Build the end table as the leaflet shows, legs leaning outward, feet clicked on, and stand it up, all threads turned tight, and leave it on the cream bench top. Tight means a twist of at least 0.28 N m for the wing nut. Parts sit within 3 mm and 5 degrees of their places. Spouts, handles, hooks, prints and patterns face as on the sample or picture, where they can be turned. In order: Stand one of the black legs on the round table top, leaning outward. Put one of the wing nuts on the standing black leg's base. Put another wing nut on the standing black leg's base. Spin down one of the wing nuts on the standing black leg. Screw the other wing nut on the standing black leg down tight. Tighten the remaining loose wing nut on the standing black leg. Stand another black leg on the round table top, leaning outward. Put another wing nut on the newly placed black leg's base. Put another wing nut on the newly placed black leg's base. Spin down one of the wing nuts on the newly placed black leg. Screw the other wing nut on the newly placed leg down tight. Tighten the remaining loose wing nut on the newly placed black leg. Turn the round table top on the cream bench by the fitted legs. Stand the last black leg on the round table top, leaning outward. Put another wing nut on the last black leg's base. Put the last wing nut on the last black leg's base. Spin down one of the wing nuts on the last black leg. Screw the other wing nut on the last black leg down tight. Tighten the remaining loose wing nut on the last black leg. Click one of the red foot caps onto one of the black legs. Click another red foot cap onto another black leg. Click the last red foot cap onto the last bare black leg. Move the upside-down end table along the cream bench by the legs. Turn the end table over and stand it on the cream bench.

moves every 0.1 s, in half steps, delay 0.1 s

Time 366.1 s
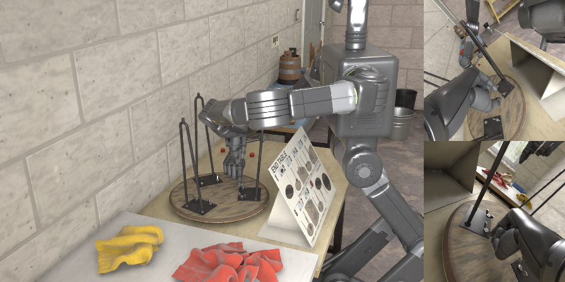C522 R520694624500595468476469408000t521544580i517551625m506544574r490540566l478538560e584634702 L516647579511599502453507412007t515469624i516437625m506457574r490460566l479460560e529577492

R539500483i500500499
R533500468
R522500461
R505498457i499503501
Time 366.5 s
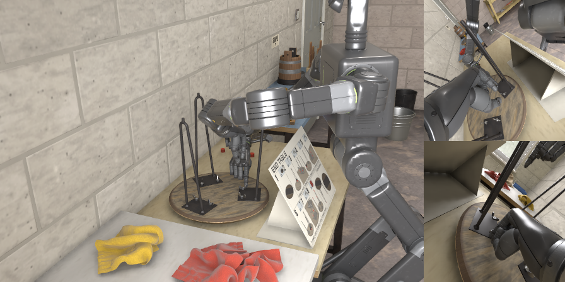C522 R525695621500595468476469408000t521544580i518546624m506544574r490540566l478538560e586634703 L516647579511599502453507412007t515469624i516437625m506457574r490460566l479460560e529577492

R487496462
R480496474i499503501
R482498486i499504501
R488498495i499505501
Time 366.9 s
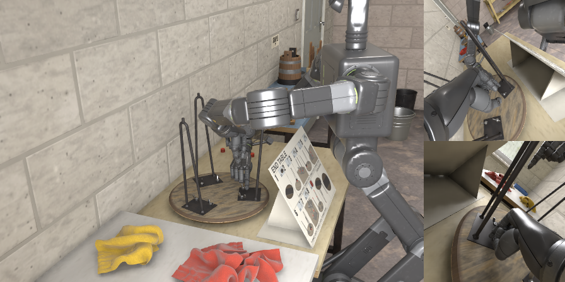C522 R523694615501595468477469408000t521544580i518545623m506544574r490540566l478538560e583636699 L517647579511599502453507412007t515469624i516437625m506457574r490460566l479460560e529577492

hold
hold
hold
R505492505
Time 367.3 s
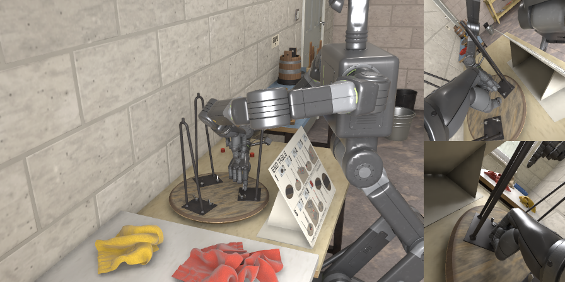C522 R522694614501595468477469408000t521544580i518545623m506544574r490540566l478538560e582636699 L517647579511599502453507412007t515469624i516437625m506457574r490460566l479460560e529577492

R511484509i499506502
R513468511i499506502
R512458507i499503501
R507466504i500499500
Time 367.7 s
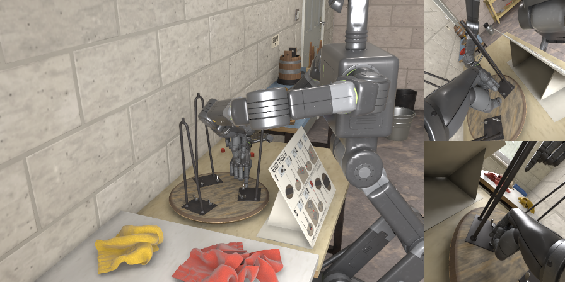C522 R524690616500595468477469408000t521544580i517550625m506544574r490540566l478538560e584633702 L517647579511599502453507412007t515469624i516437625m506457574r490460566l479460560e529577492

R504482501
hold
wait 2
Rt500500502i500503501
Rt499498518i498517504
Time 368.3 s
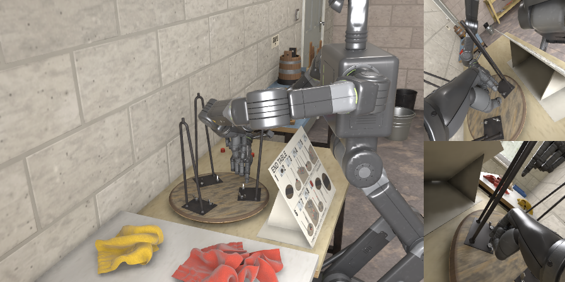C522 R524688616500595468477469408000t521544580i517548625m506544574r490540566l478538560e584632703 L517647579511599502453507412007t515469624i516437625m506457574r490460566l479460560e529577492

Rt497481538i498537503
Rt495458539i498547499
Rt496449522i500539495l501501499
hold
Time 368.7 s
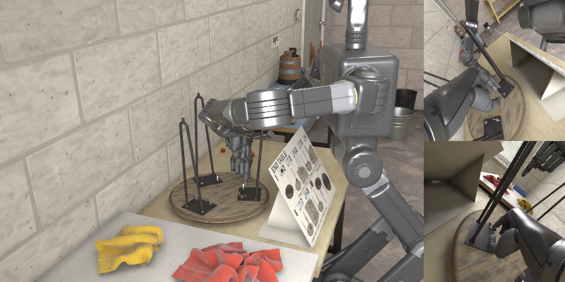C522 R524688616501595468477469408050t516506625i515598626m506544574r490540566l478539560e584632703 L517647579511599502453507412007t515469624i516437625m506457574r490460566l479460560e529577492

Rt499483499
Rt499493499
hold
R501496498t500505501i500498500
R499476498502492499500t500512501i500493500
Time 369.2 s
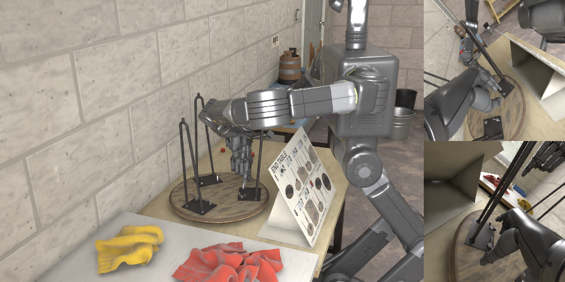C522 R524688616501595468477469408070t515488623i515601625m506544574r490540566l479539559e584632703 L517647579511599502453507412007t515469624i516437625m506457574r490460566l479460560e529577492

R498450501506482500500t500515501i500490500
R496420501511470501500t500512500i500492499
R496404499515460500500t500512500i500491500
R494400500519450501500t500512500i500489500
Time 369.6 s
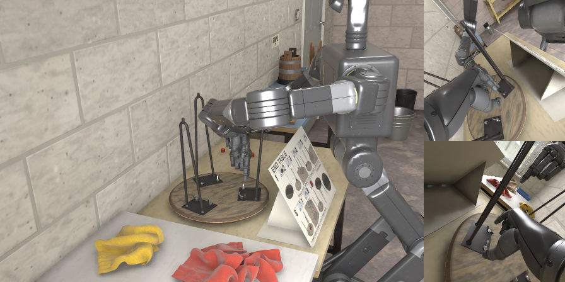C522 R524675617505597474493475404044t515507624i515588626m506544574r490540566l479539559e577628704 L517647579511599502453507412007t515469624i516437625m506457574r490460566l479460560e529577492

R493410498521444500500t500512500i500489500e410464475
R492450500523440500500t500510500i500489500
R492496500523438500500t500509500i500488500
R494550500523440500500t500508500i500488500
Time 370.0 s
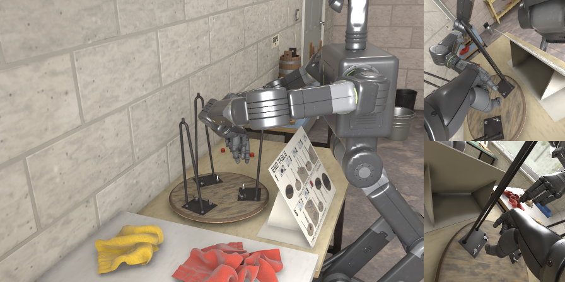C522 R522664617511599489525487404026t515519625i515575626m506544574r490540566l479539559e561623697 L517647579511599502453507412007t515469624i516437625m506457574r490460566l479460560e529577492

R496586499521444500500t500509500i499494500
R498596499517456502500t500504500i500494500
R500588500513468501500t500504500
R500570500506480500500t500503499i500494499
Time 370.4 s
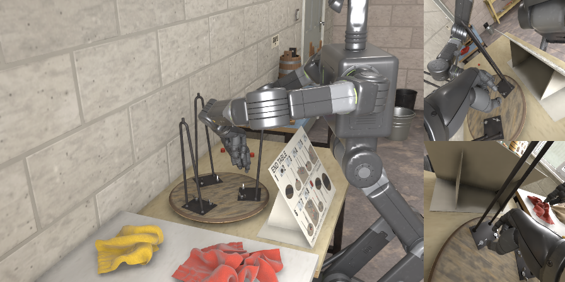C522 R521680618511599505556498417012t515527625i515565626m506544574r490540566l479539559e553627686 L516647579511599502453507412007t515469624i516437625m506457574r490460566l479460560e529577492

R502552499504490501500t501511497i502488496m500500498r500501498l500500498
R502530499t500502500i500501500m500499500r500501500l500499500
Ri499504501m500500501l500500501
Rm500500501r500500501
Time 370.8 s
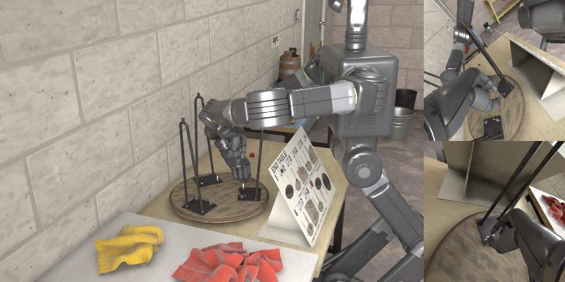C522 R521689618511599509561500421003t515533624i516559625m506543574r490541566l479539559e553629683 L517647579511599502453507412007t515469624i516437625m506457574r490460566l479460560e529577492

hold
Rt500499500
Ri500501500
hold
R500502500
R501510502500504500500
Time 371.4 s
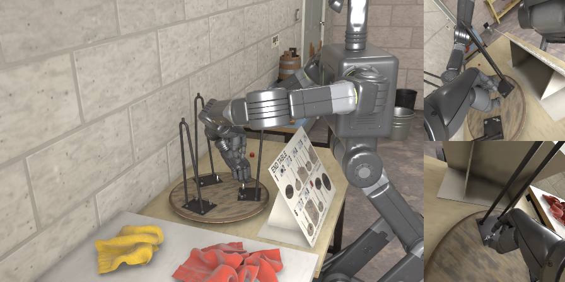C522 R521689618511599509561501421008t515531624i515563625m506544574r490541566l478539560e553629683 L517647579511599502453507412007t515469624i516437625m506457574r490460566l479460560e529577492

R501516504500506500500
R501520504
R501518502498508501500
R502514499498522501500
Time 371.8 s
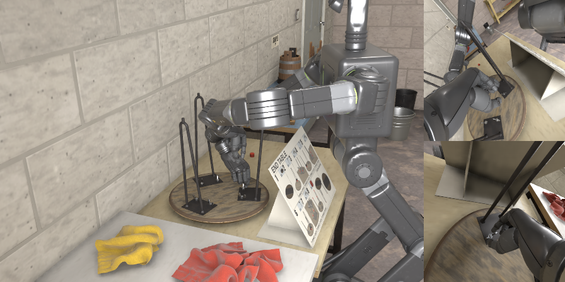C522 R521693619511599508558500419008t515531624i515563625m506544574r490541566l478539560e554631683 L517647579511599502453507412007t515469624i516437625m506457574r490460566l479460560e529577492

R502508499500534500500e521502523
R502502499500540500500
R502498499500540500500
R502498501500542500500
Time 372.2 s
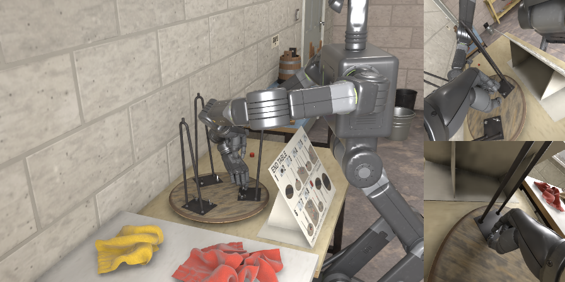C522 R521694619513599505537500407009t514530624i516563625m506544574r490541566l478539560e558631687 L517647579511599502453507412007t515469624i516437625m506457574r490460566l479460560e529577492

R502498499500542500500
R504498499500542500500t502501500
R504498499498542501500
R504498499499542502500t503502500i499500500
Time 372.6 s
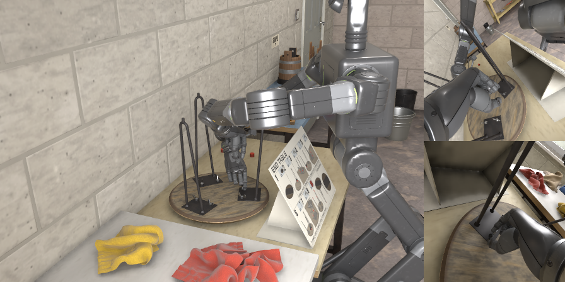C522 R521694618514599501510500401009t513529624i516563625m506544574r490541566l478539560e564632692 L517647579511599502453507412007t515469624i516437625m506457574r490460566l479460560e529577492

R504498499500542500500
R504498499500542500500t504503500
R503498497500542500500
R503498497500542500500t505503500i499501500
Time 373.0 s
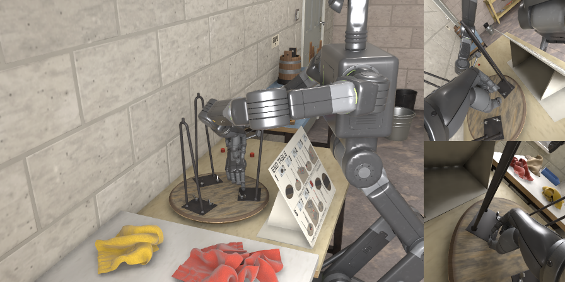C522 R521694618513599497479500402009t512529625i515563625m506544574r490541566l478539560e570632697 L517647579511599502453507412007t515469624i516437625m506457574r490460566l479460560e529577492

R503498497500542500500t506504499
R503500497500542500500t507504499
R503498495501542502500t508504499
R503498495500542500500t508505499
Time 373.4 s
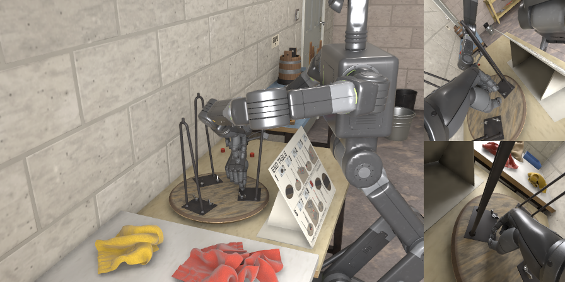C522 R521694618512599494457500410010t511529624i515563625m506544574r490541566l478539560e576633699 L517647579511599502453507412007t515469624i516437625m506457574r490460566l479460560e529577492

R503498495500538500500t509505499
R501498496498528501500t510506499
R501498496499520502500t511506499
R501498496500516500500t512507499
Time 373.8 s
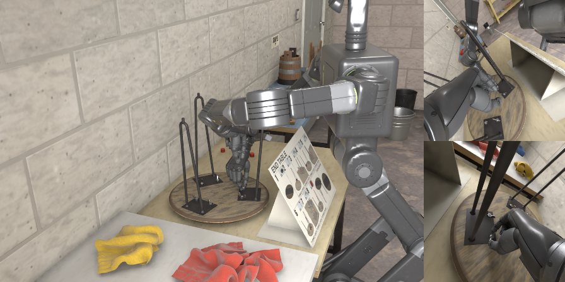C522 R521694618511599491439499421010t511528624i515563625m506544574r490541566l478539560e580634700 L517647579511599502453507412007t515469624i516437625m506457574r490460566l479460560e529578492

R502498493500514500500t513507499
R502498493500514500500t514508499e506504498
R502498493500516500500
R502498493500516500500t515509499
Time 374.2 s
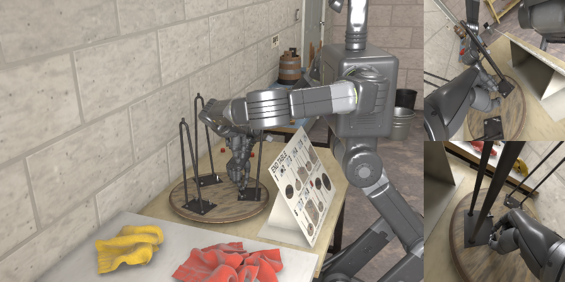C522 R521694618510599491433500425010t511529624i515563625m506544574r490541566l478539560e581635700 L517647579511599502453507412007t515469624i516437625m506457574r490460566l479460560e529577492

R502498493500516500500t516509499
R500498494500514500500
R500500494500514500500t517509498
R500500492500516500500t517510497
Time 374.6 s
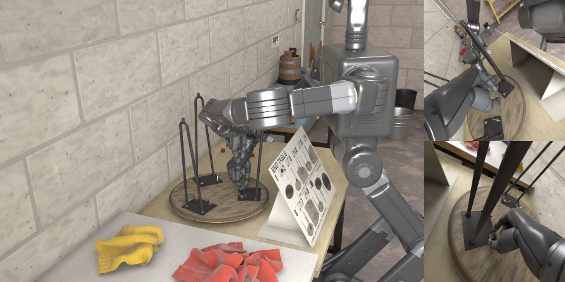C522 R521694618509599490426500432010t512529625i516563625m506544574r490541566l478539560e583636700 L517647579511599502453507412007t515469624i516437625m506457574r490460566l479460560e529577492

R500498494500516500500t518510497
R500498494500516500500t518511497
R501498498500500500500
Rt519511497
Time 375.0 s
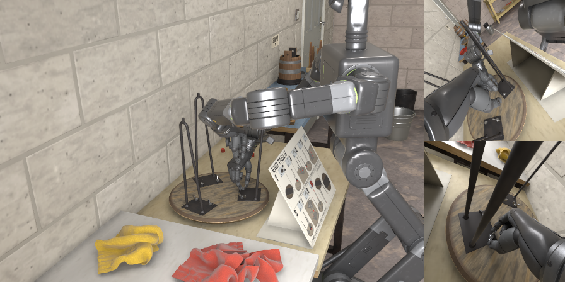C522 R521694618509599490423500437009t512529625i516563625m506544574r490541566l478539560e585637699 L517647579511599502453507412007t515469624i516437625m506457574r490460566l479460560e529577492

Rt519511496
Rt519511496i498501500
hold
Ri498500500
R499490496500492500500t519512496 L514498496
R499482496500480500500 L532498495
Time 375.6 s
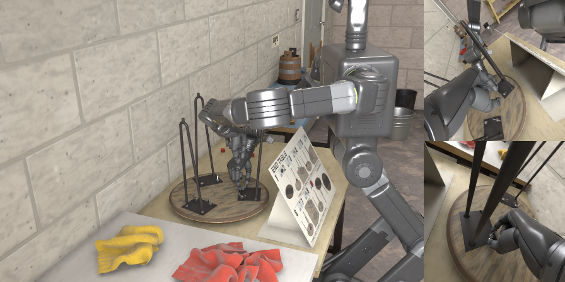C522 R521694619509599490425500434009t514530624i516564626m506544574r490541566l478539560e584636700 L517647579511599502453507412007t515469624i516437625m506457574r490460566l479460560e529577492

R498466494501466502500 L555498495
R497450490497458505500i498499500 L571498495e512486482
R498446486496448507500i498497499 L575498494
R501468489498442509500t498501500i500498499 L567498494
